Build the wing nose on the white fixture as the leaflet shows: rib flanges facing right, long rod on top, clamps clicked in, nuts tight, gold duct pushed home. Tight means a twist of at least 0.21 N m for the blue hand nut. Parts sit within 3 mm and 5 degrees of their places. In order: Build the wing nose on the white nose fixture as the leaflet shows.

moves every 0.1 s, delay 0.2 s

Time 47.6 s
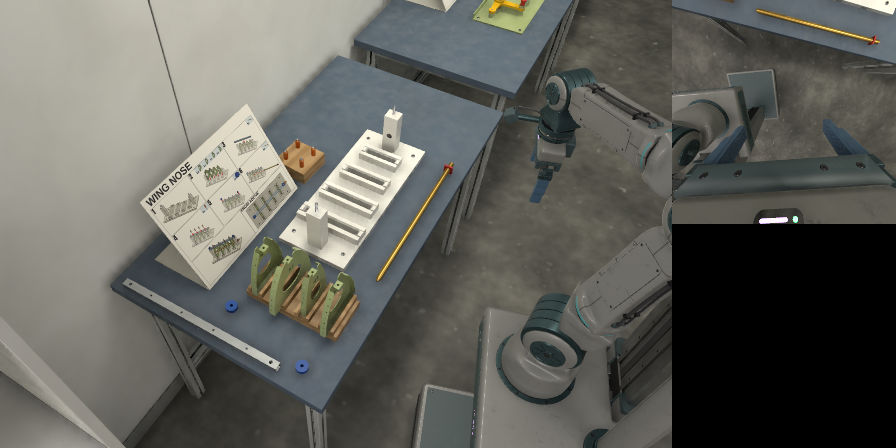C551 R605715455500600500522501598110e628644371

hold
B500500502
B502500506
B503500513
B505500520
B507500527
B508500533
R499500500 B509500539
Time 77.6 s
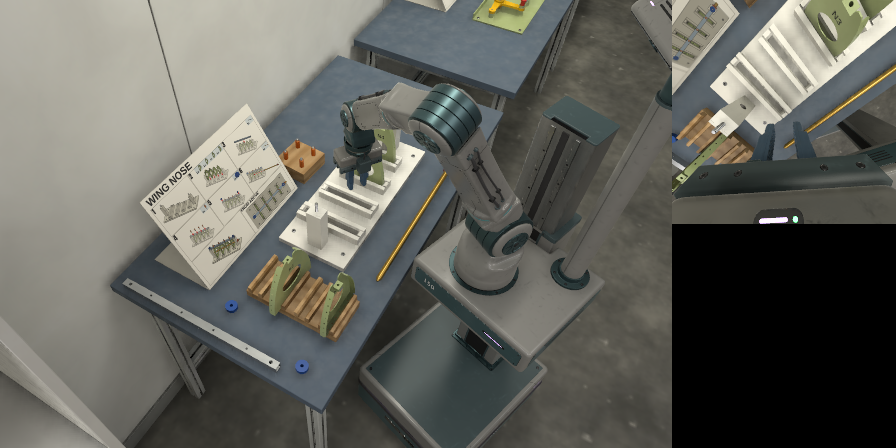C551 R513762491500600500593500536026e545652431

R487501433499526500500
R488501433499526500500
R488500434500526500500
R488500434500525500500
R488500437499524500500
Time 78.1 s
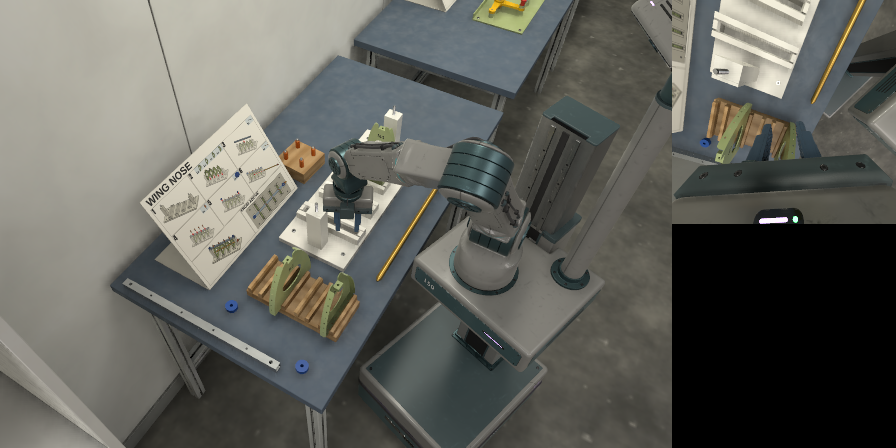C551 R507762457500600500599500488034e555656403

R489500444499522501500
R491501456499518500500e514522468
R495504472500511500500e507516480
R497506487500505500500e502508492
Re499502499
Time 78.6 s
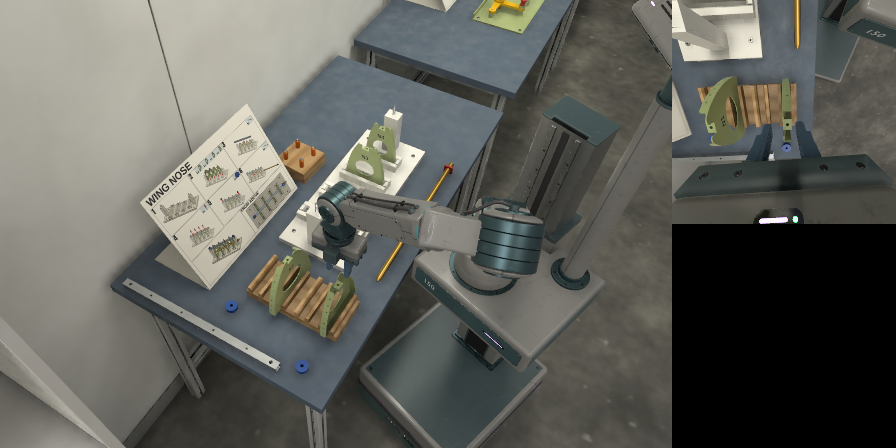C551 R502763428500600501587500452034e566668380

hold
hold
R500500500
R500504500
R500512500
R500520500499500501500
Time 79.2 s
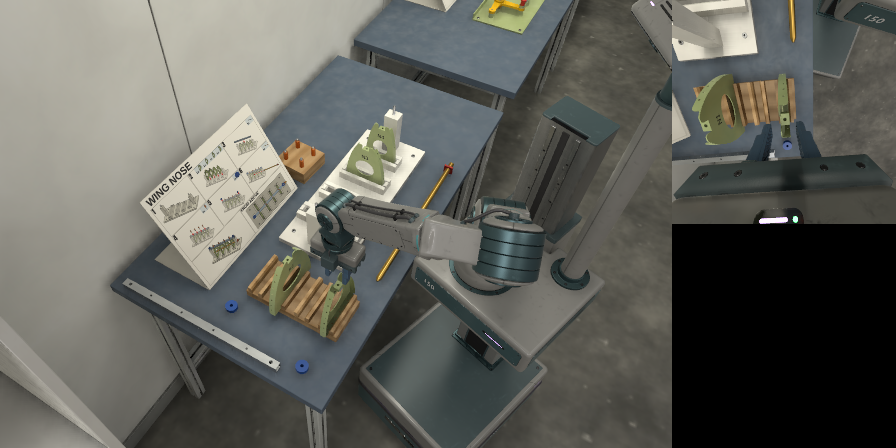C551 R502764426500600500586500449034e566670377

R500524500
R500524500
R500523500
R500518500
R500509500
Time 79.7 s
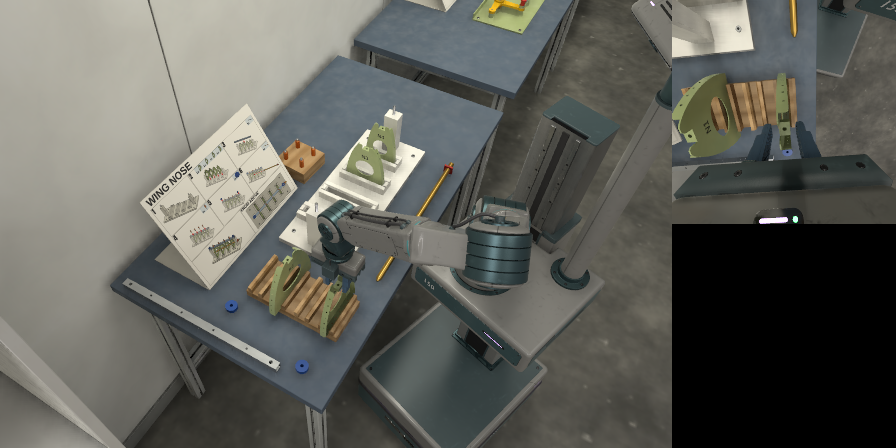C551 R502774426499600500586500449034e561673377

hold
hold
R500500500500499500466
hold
R500500500500500500500
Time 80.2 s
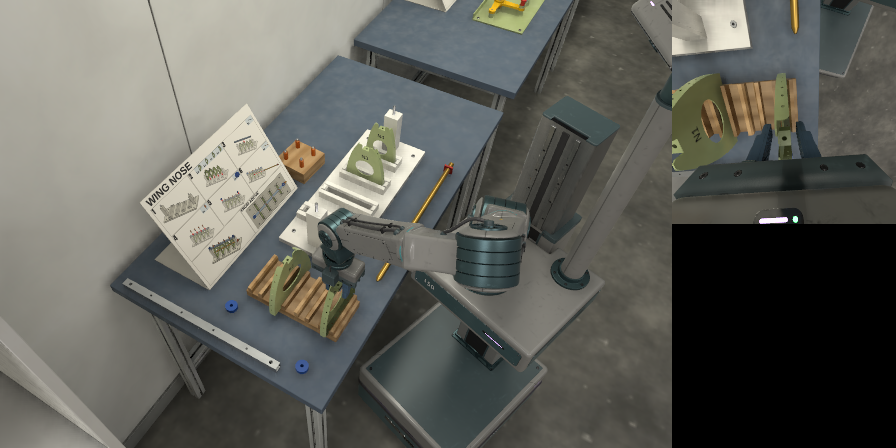C551 R502779426499600500586501450034e559674377

hold
hold
hold
R500494500
R500487501e506497500
R500476504500498500500e511492503
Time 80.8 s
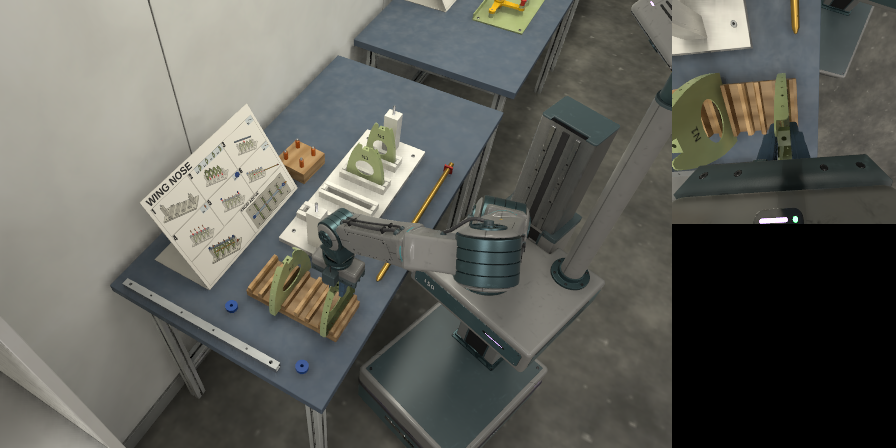C551 R502779426499600500586500450016e559674377

R501470509500495500500e511487508
R502475524500489500500e502482518
R504486540500482500500
R505495554500475500500
R505498562501470500500
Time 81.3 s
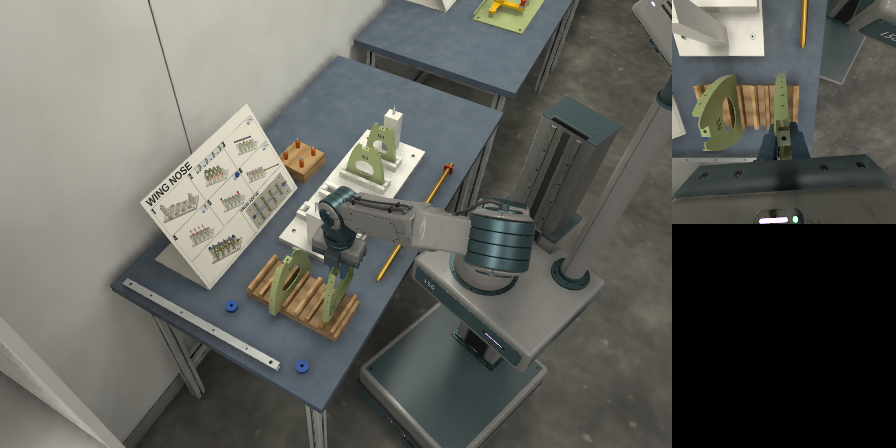C551 R502767433499600499592501461016e562669381

R506499566501468500500
R506499566501468500500
R506500566501468500500e476488553
R506500566501468500500e477493551
R507500566501468500500e480497551
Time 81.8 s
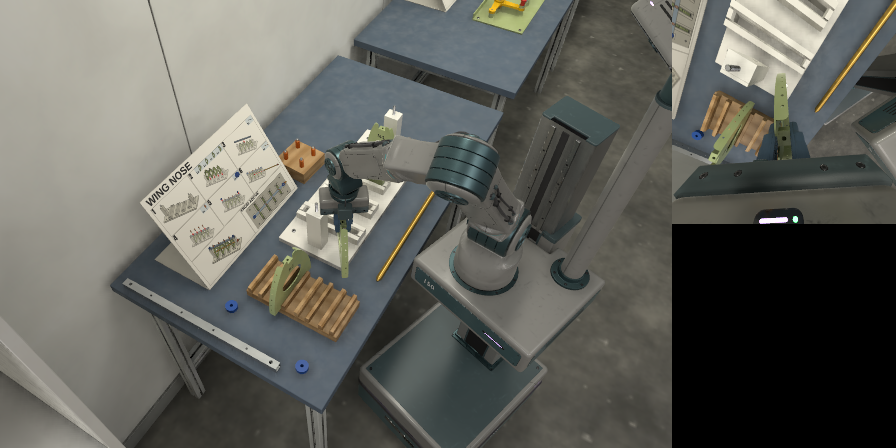C551 R505766466499600499599501515016e550657407

R507499566501468500500
R507499566501469500500
R506500564500469500500
R506502558500472500500
R505505548501477500500
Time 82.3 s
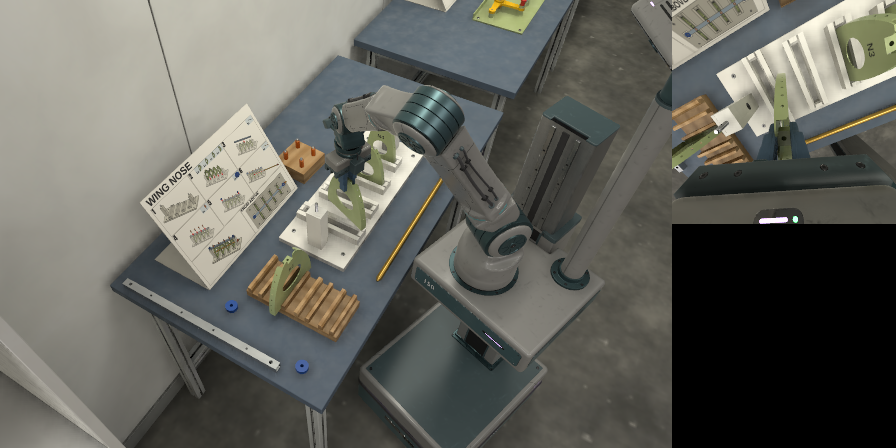C551 R508766501500600499574501567016e539655434

R504509531501485500500
R502512516501492500500
R500508506
R500502501500499500500
hold
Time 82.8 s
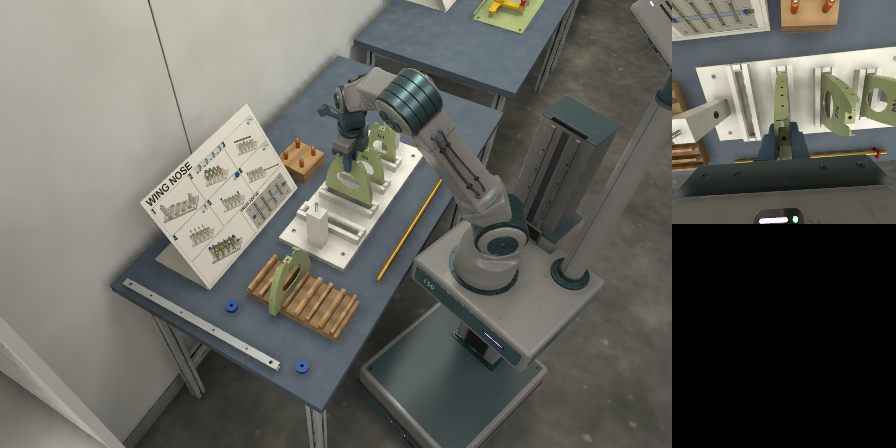C551 R510771519500600499551501586016e533660452

hold
R500500500
hold
R500503500
R500509500
R500514500499500500500
R500515500
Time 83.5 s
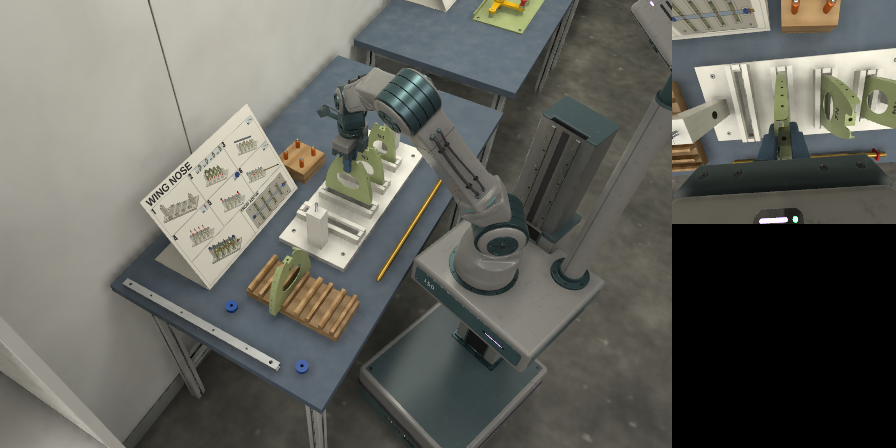C551 R510771519500600499550501586016e532660452

R500514500
R500514500e491508502
R501511500e492506501
Re496503500
R500500500
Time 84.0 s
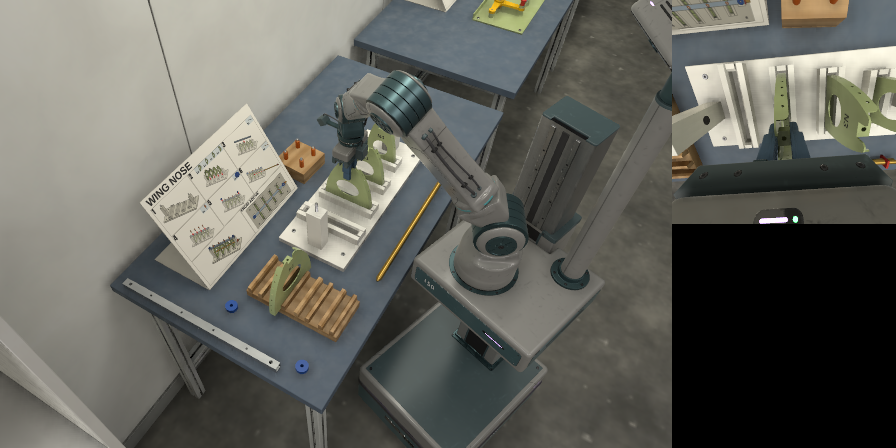C551 R510779519500600498550502586016e528664455

hold
hold
R500500500500500500510
R500500500500500500506
hold
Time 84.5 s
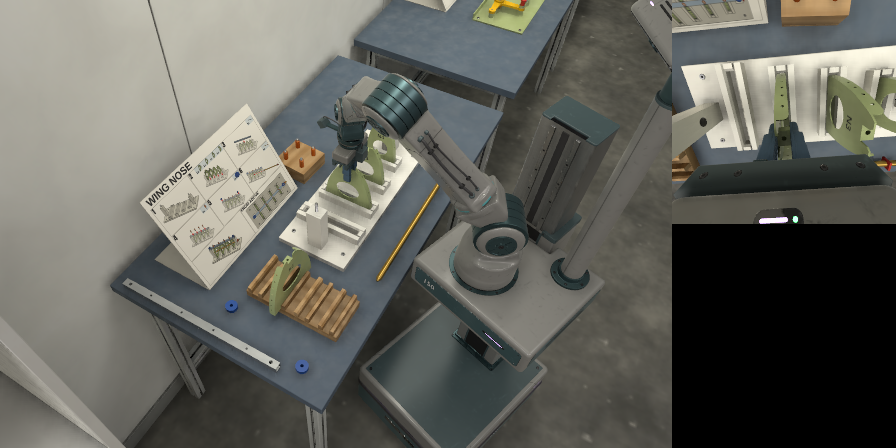C551 R510780519500600498550501586016e527665455

hold
hold
hold
R500500500500500500504
hold
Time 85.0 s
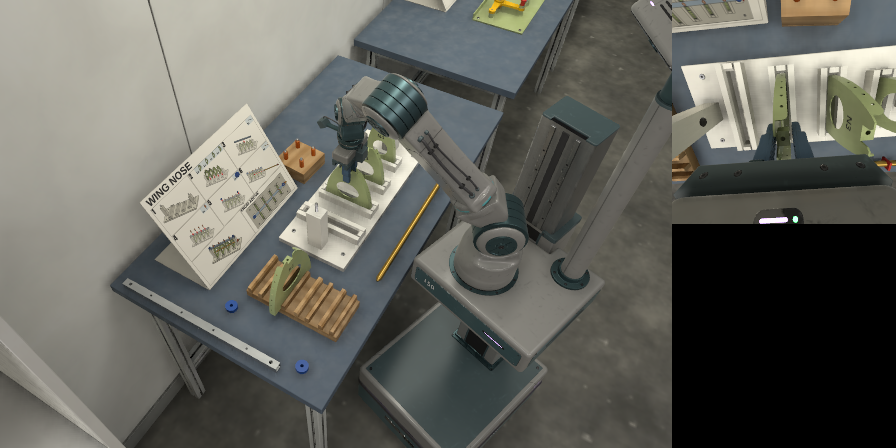C551 R510780519500600498550501586022e527665455

R500499500
hold
R500497500
R500493500
R500483499
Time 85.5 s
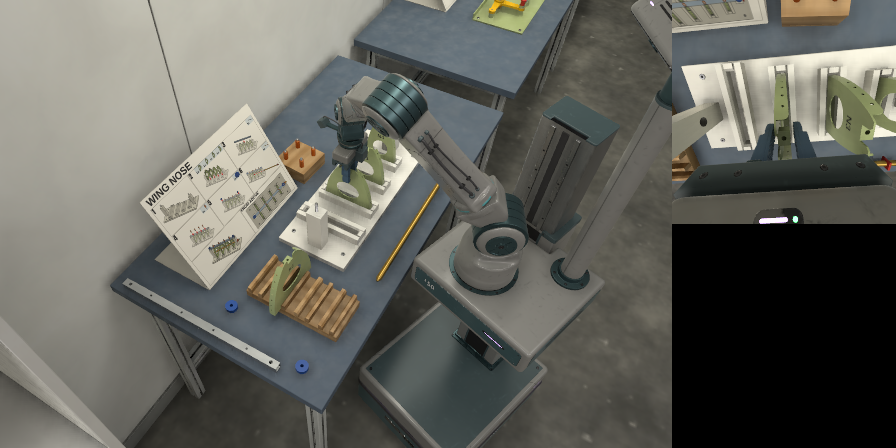C551 R510780519500600498550501586026e527665455

R500469499
R497461494500497500500
R494463486500492500500
R487473474500485500500
R479487460500476500500
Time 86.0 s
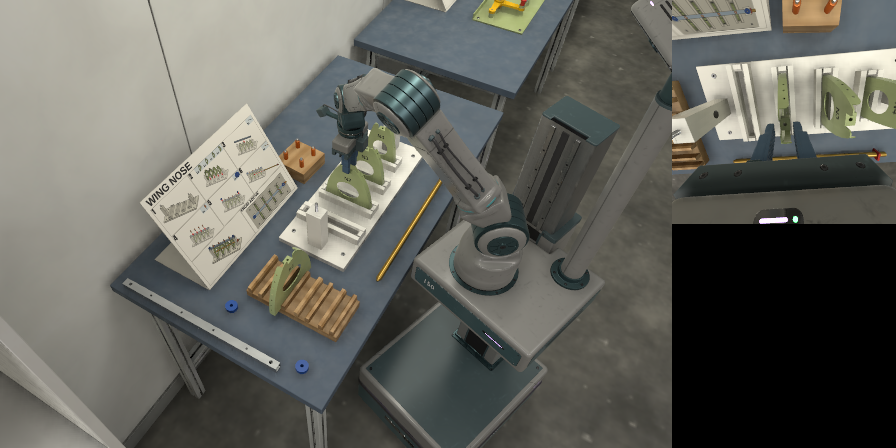C551 R509769518500600499549501587026e533659451

R473496449500469500508
R471500444500466500500
R470500443501466500500
R470500442501466500500e507497480
R470500442500465500500
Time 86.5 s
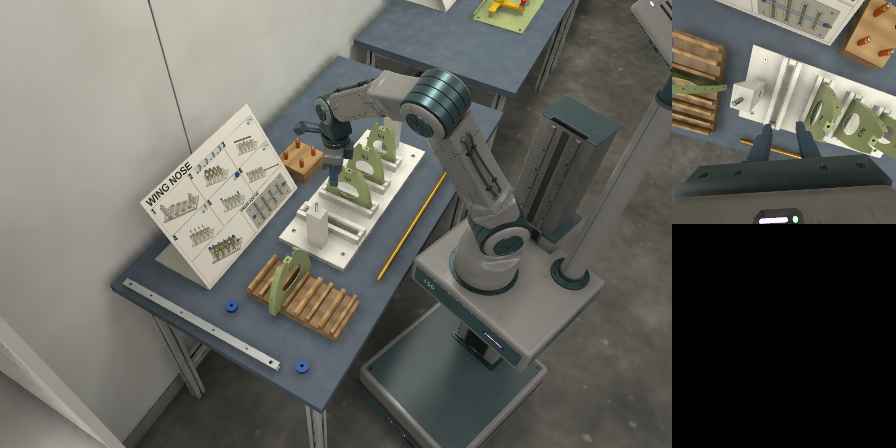C551 R498761496500600499506501600034e544652441

R470500442500465500500
R470500443500466500500
R470500442500466500500
R472501446500468500500
R476501453500472500500
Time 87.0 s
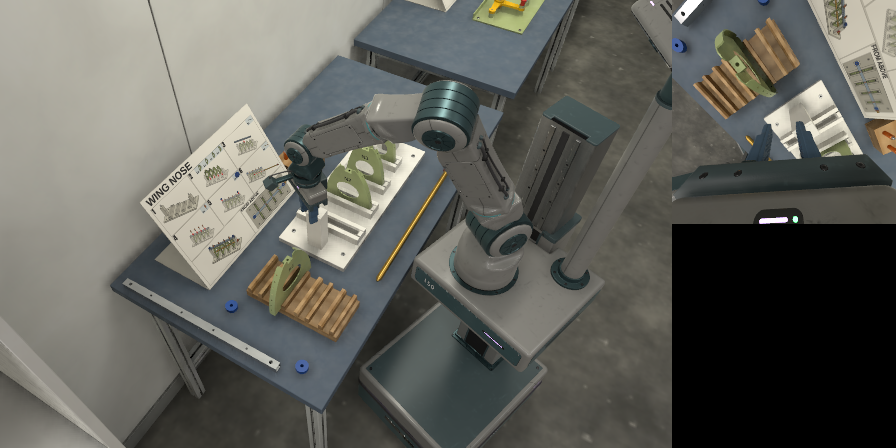C551 R483761466500600500445500584034e546652432

R482504465499479500500
R489508479499488500500
R495509492499495501500
R499505498500498501500
hold
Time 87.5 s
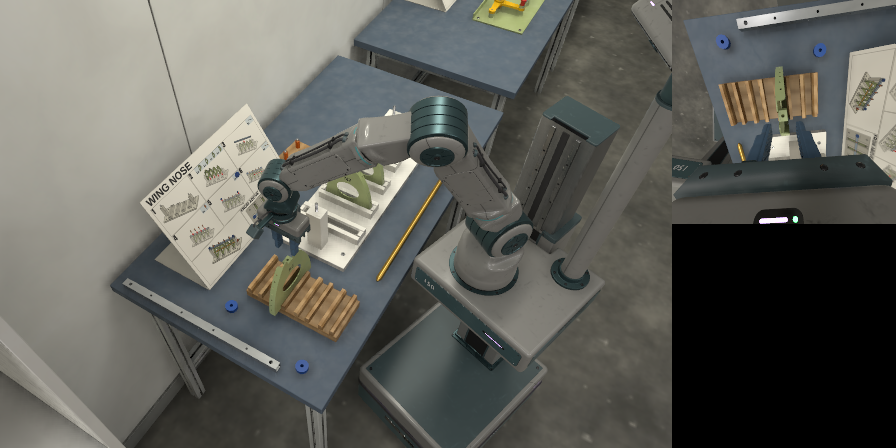C551 R472763444501600500414500552034e542655426

hold
hold
R501509500e495504496
R501518499499500499500
R501524499
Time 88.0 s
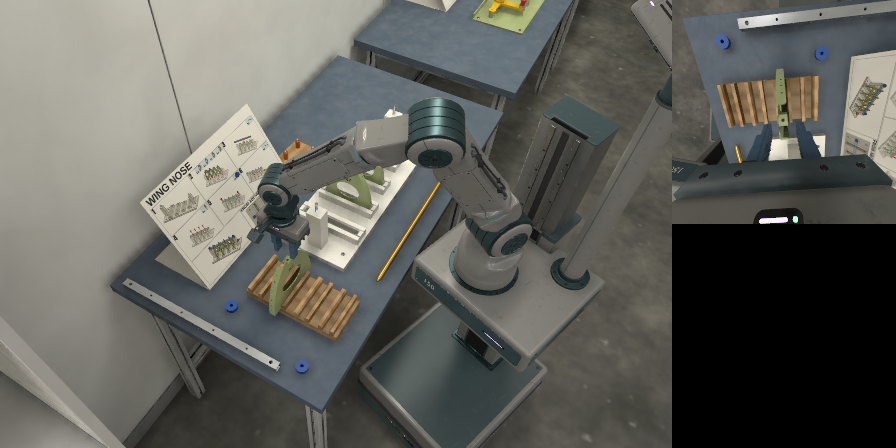C551 R471764444500600500413500550034e541655426

R500524500
R501522500
R500519500
R500512500
hold
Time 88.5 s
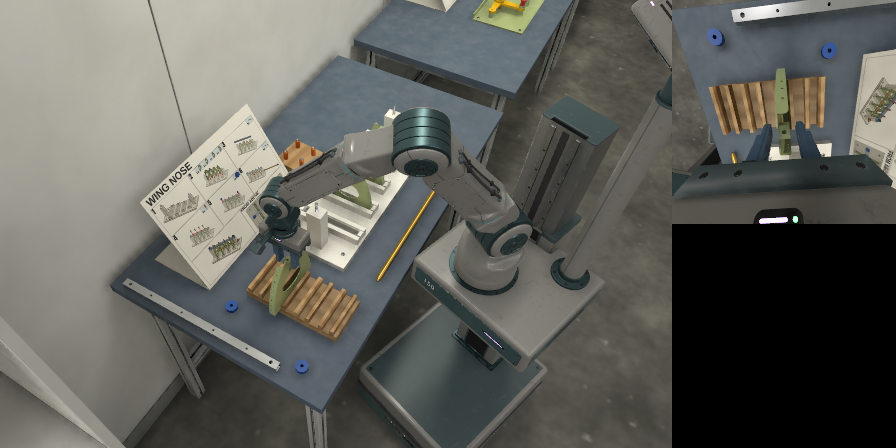C551 R472775443501600500414501550034e535659425

hold
R500499500500500500466
hold
hold
hold
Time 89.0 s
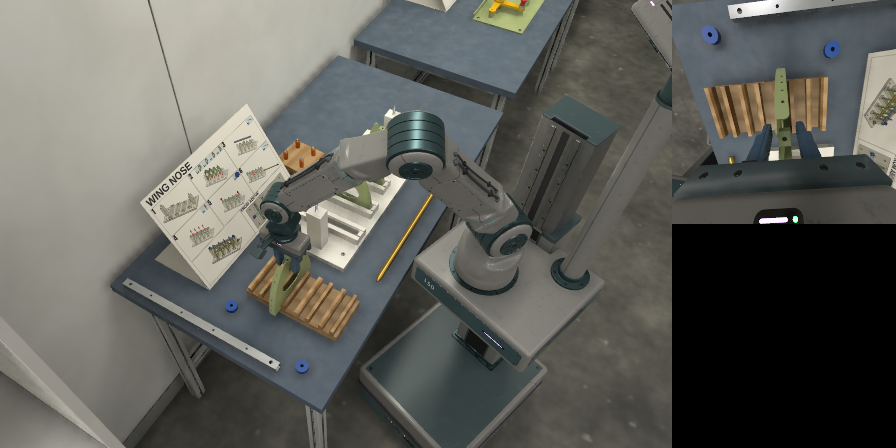C551 R472779443501600499413501550029e534661425

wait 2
R500497500
R500491500
R501478501
R501464502500501500500
R503452506500505500500
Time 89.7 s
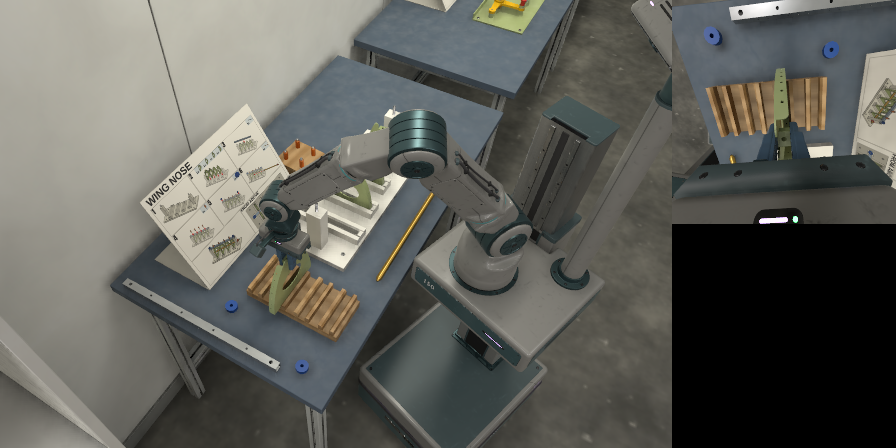C551 R472776443501600500413501550016e534660425

R506445512500511500500
R511443522500518500500
R515445530500525500500e530484510
R516447535500529500500
R517451537501531500500
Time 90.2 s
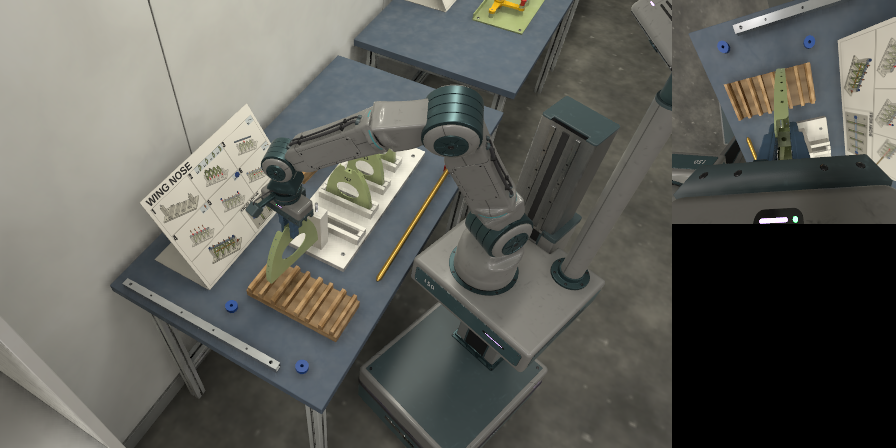C551 R475749450500600499425501566016e548651429

R519462540500533500500
R519474540500534500500
R519487541500534500500
R518497540500533500500
R519510540500533500500
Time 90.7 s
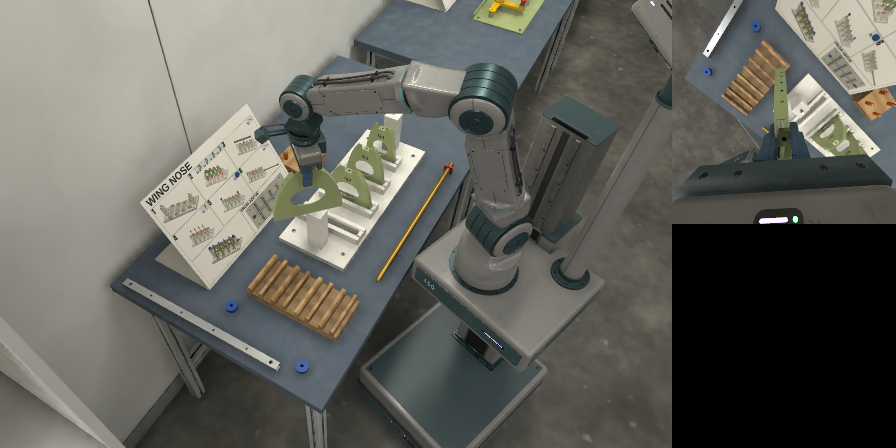C551 R484729471500600500475500597016e561645435

R518522540500533500500
R517537537500531500500
R515549534500528500500
R512557526501521500500e462517500
R508559517501514500500e461519502
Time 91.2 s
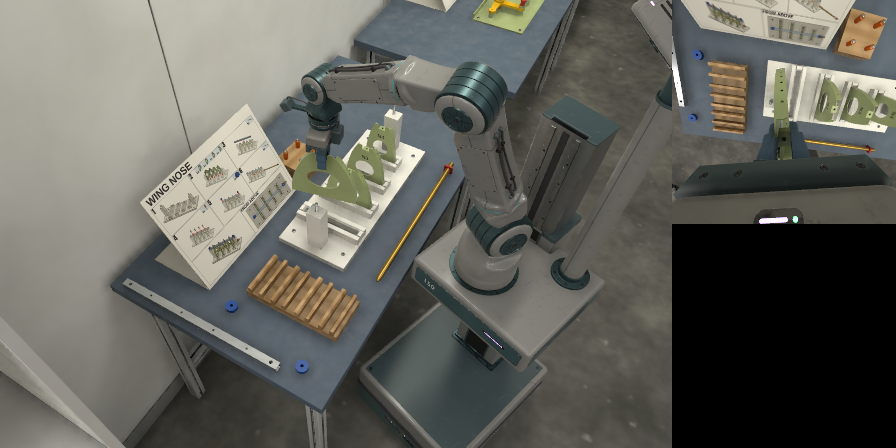C551 R494741491500600499534501594016e556647438

R504554508500507500500e466518505
R502546503e473516506
R500530500
R500515499
hold
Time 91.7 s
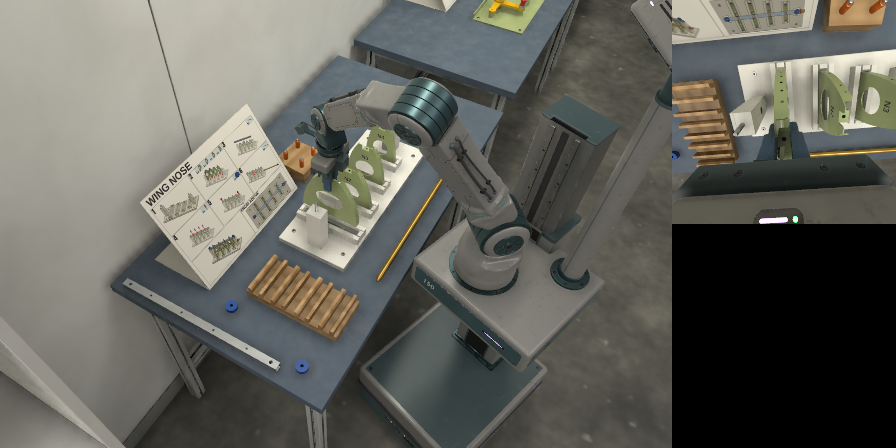C551 R497769498500600499551501586016e538656440

hold
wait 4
R500499499
hold
hold
hold
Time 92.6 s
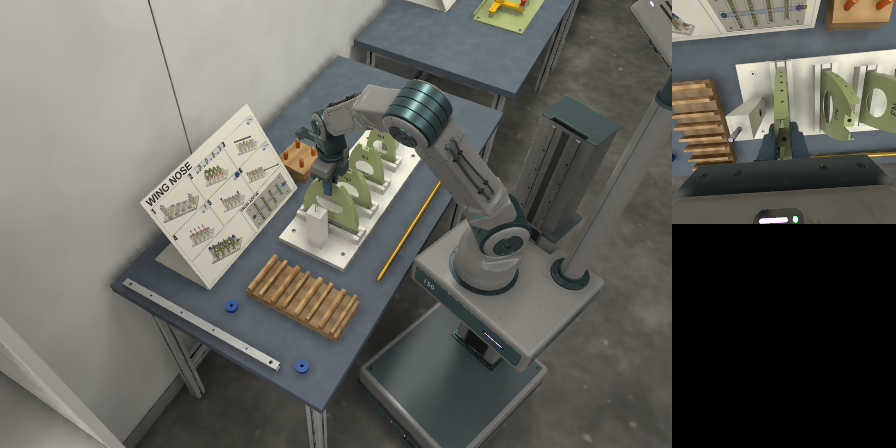C551 R497771498500600499550501586016e536657441

R500506500
R500513500499500499500
R500516501
R500515501
R500514500
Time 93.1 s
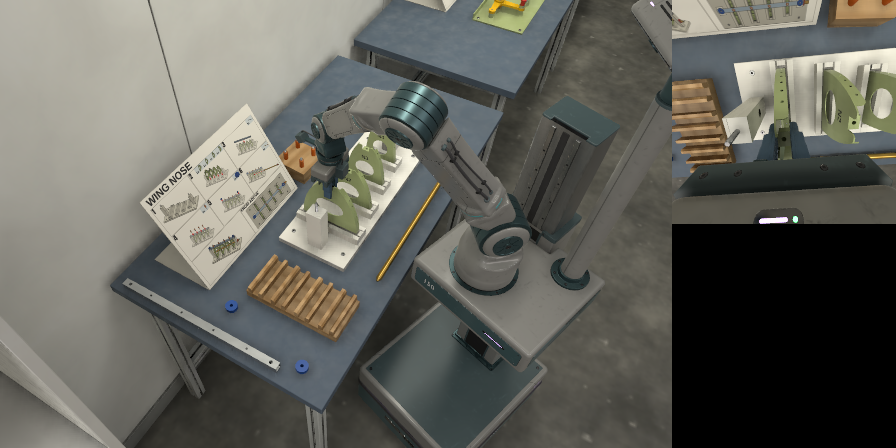C551 R497774497500600499550501586016e534659441

R500513499
R500508500
hold
R501500499
hold
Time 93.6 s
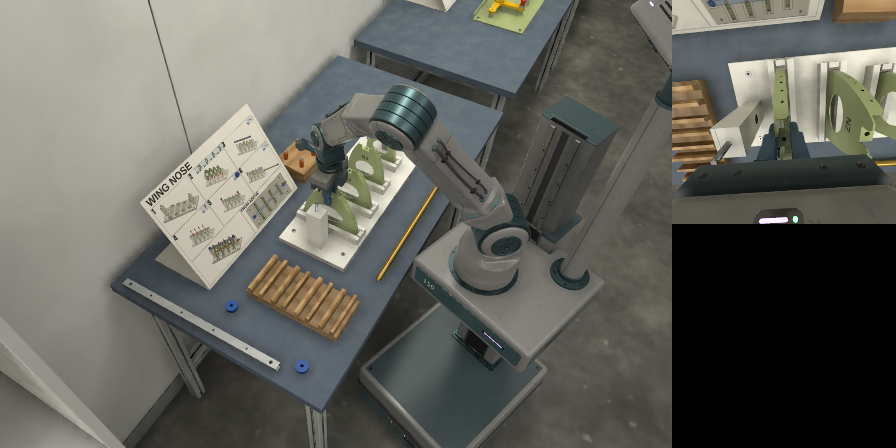C551 R497780498500600499550501586016e530661443

R500500500499500500510
R500500500499500500506
hold
hold
hold
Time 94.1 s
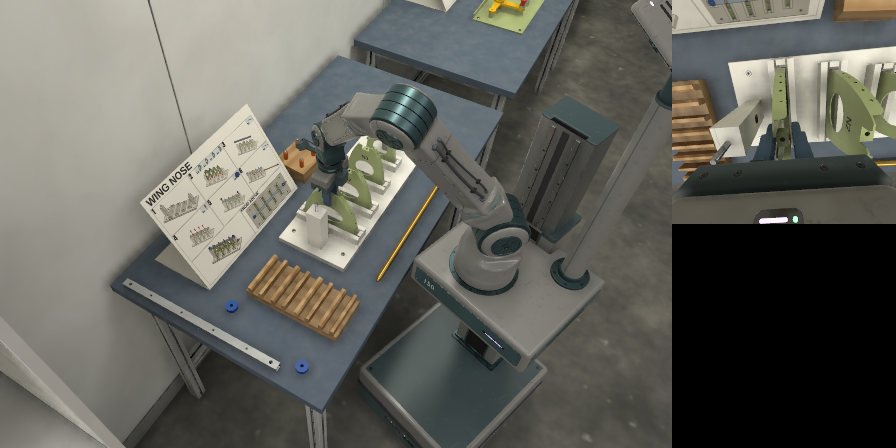C551 R497780498500600498550502586022e530661444

hold
R500500500500500500504
hold
R500499500
hold
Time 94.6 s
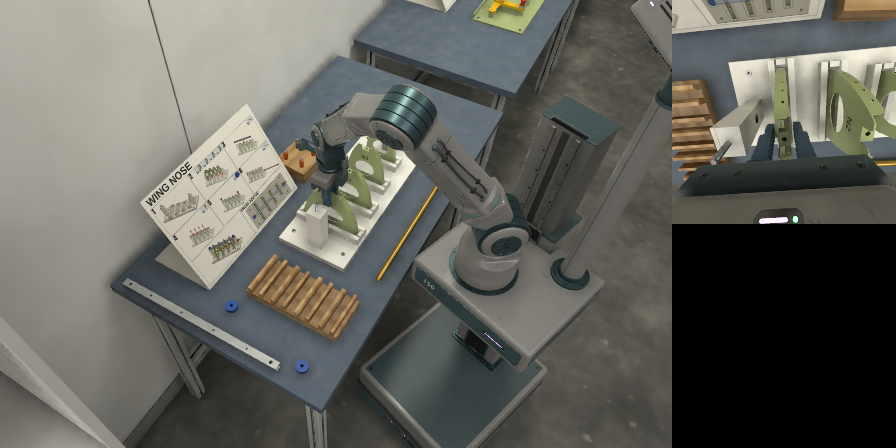C551 R497780498500600498550502586026e530662444

R500499500
R500495500
R500488500
R500473500
R498461498
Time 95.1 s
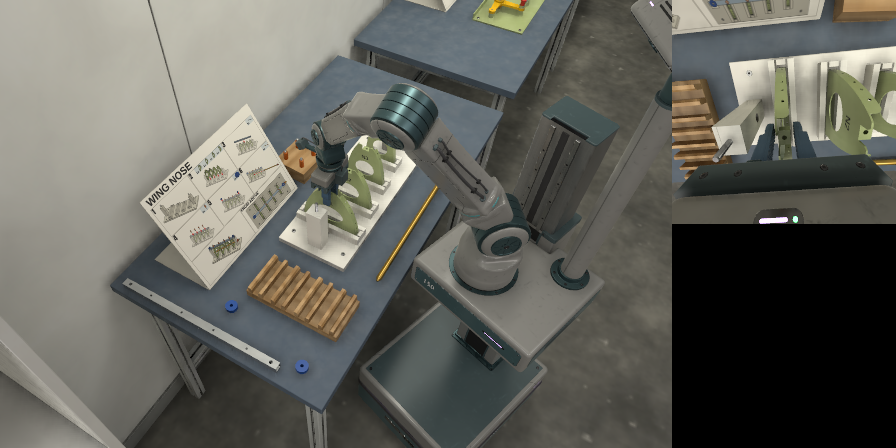C551 R497779498500600498550502586026e530661443

R491458491
R481464483
R467477472e501500480
R457491462501500500512
R451504456
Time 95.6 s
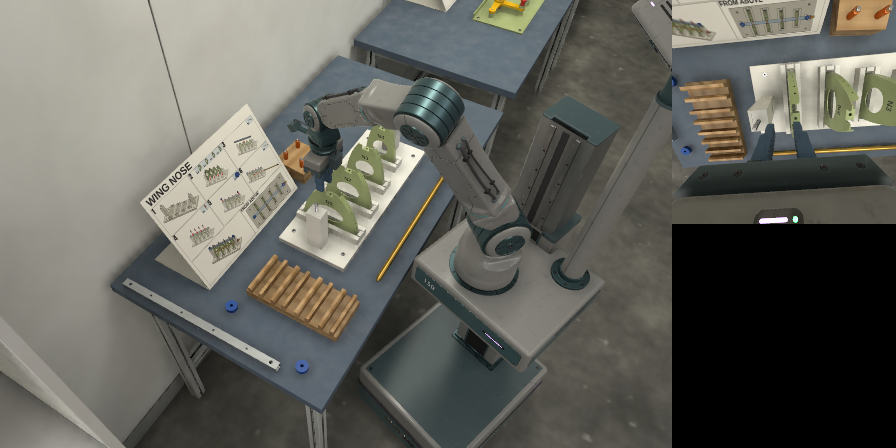C551 R491760493500600498550502586026e540655438

R450511455
R451519457
R452525457
R453530457e470533479
R453531458
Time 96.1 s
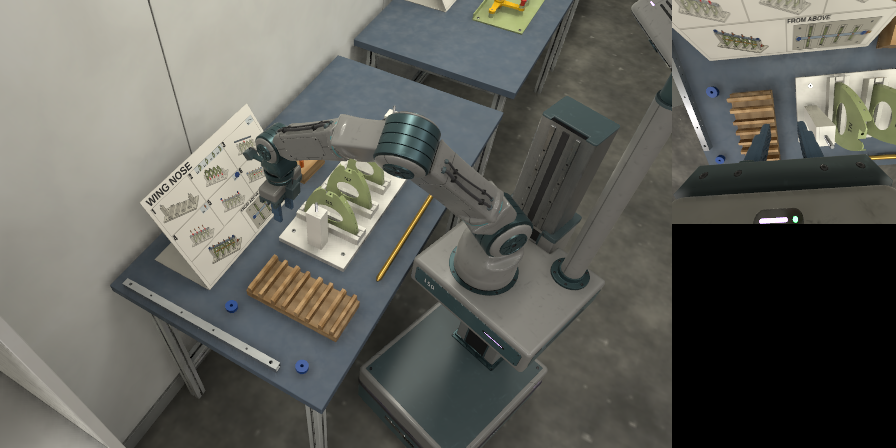C551 R466765470501600499550500586038e530663427

R453532458500499501500
R453532459
R453532459
R453532459
R453532459
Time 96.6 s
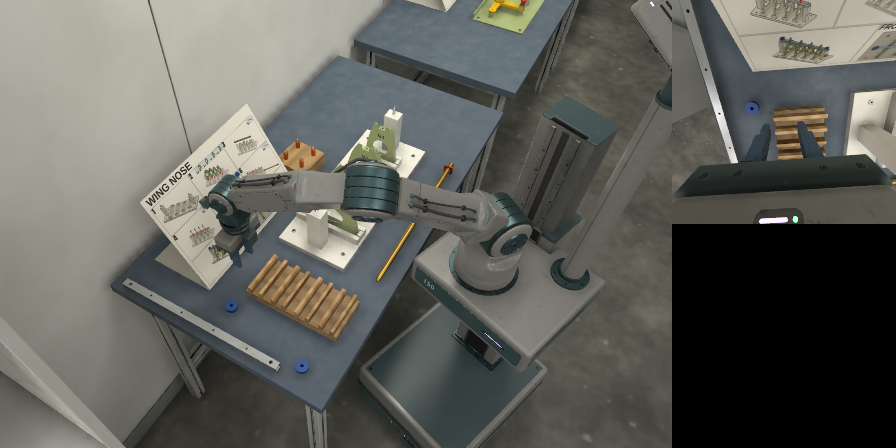C551 R441781448501600500550500587038e515682417

R454531459
R457529462500499501500
R463525468
R475517479
R486509490
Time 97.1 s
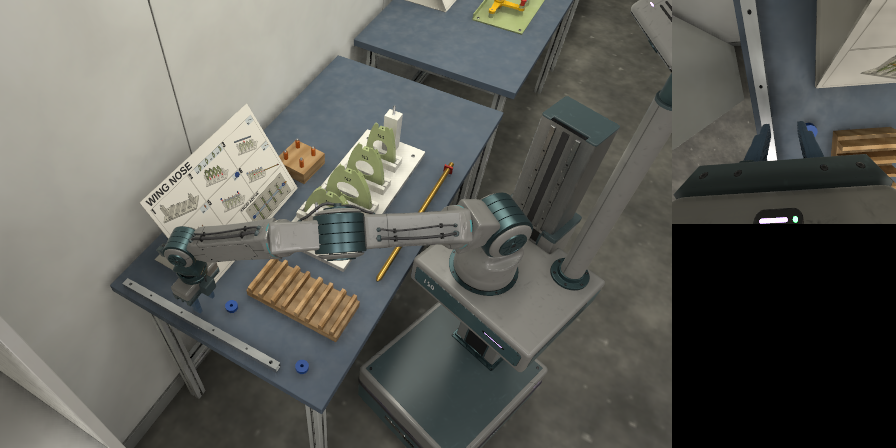C551 R418797426501600500549500587038e502709415

R494503497500500501500
hold
hold
hold
hold
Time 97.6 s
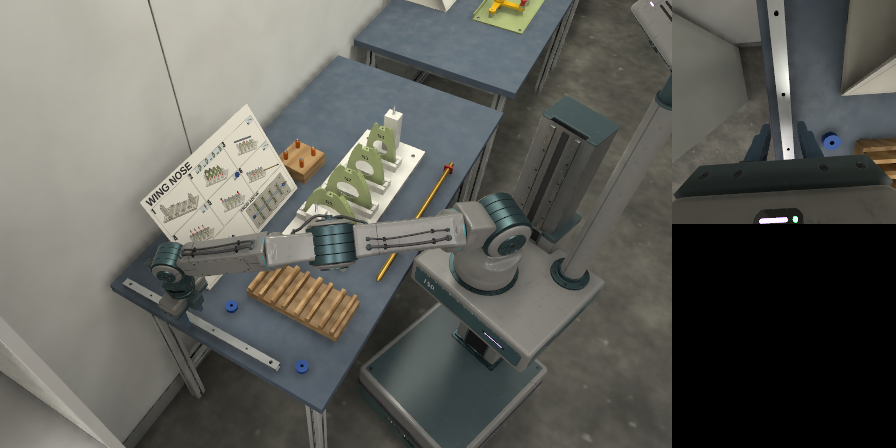C551 R413801422500600500549500587038e498721418

hold
R499509502
R499519503
R499525503
R500522501
R501514499
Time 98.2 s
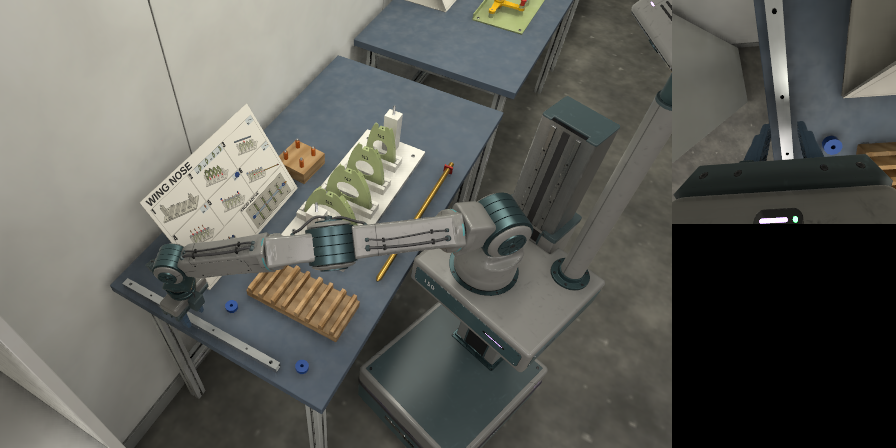C551 R413805423500600500549500587038e498724419

hold
hold
R500499500500500500462
hold
hold
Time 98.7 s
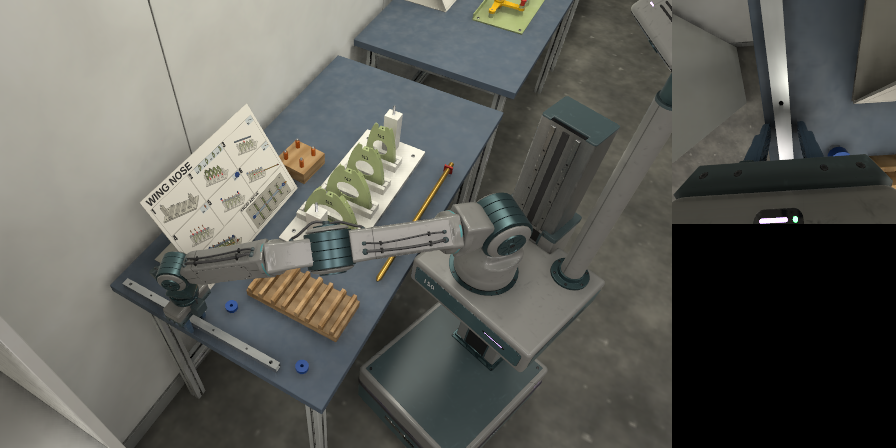C551 R412811423500600500549500587038e497727419

hold
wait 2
R500496500
R500490501
R503475502500499500500e503482494
R508460504500498500500e507467489
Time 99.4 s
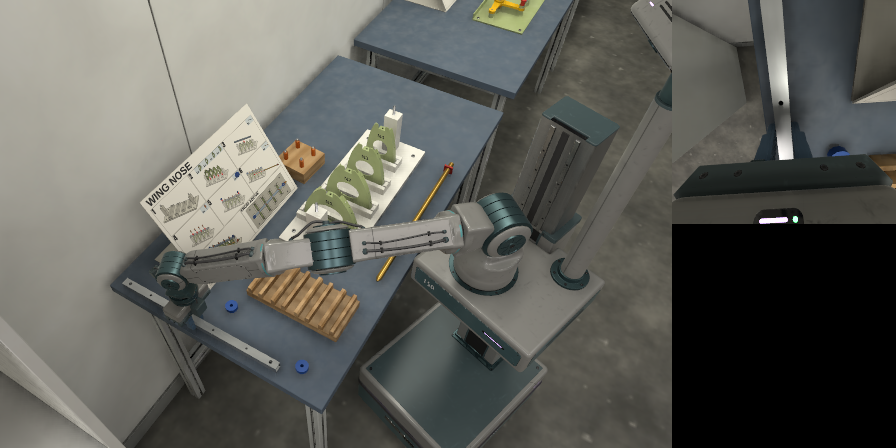C551 R412810423500600500549500587019e497727419

R517448510500494500500
R527445517500491500500
R535446523500489499500
R538449525500487499500
R539451527501486499500
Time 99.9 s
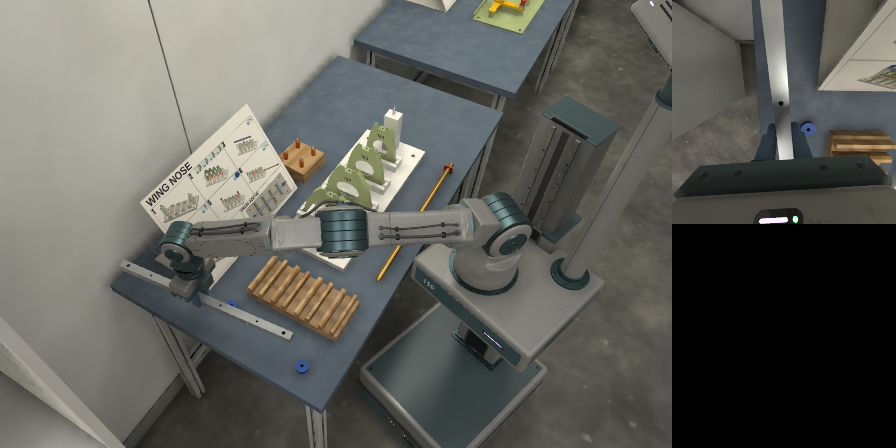C551 R421787428499600499540501592019e503706415

R540452529501486500500
R542455531500485499500e533452509
R544460534500484499500e533457512
R546471537500483499500
R548482541500482499500
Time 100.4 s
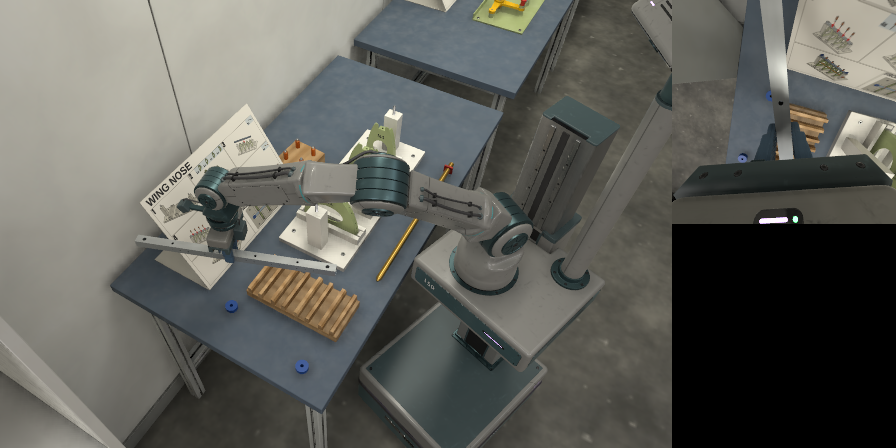C551 R442763443500600499514501599019e519676417

R548492544500481500500
R547497544501480500500
R547499545501481499500
R546499547501481499500
R544500548500481500500
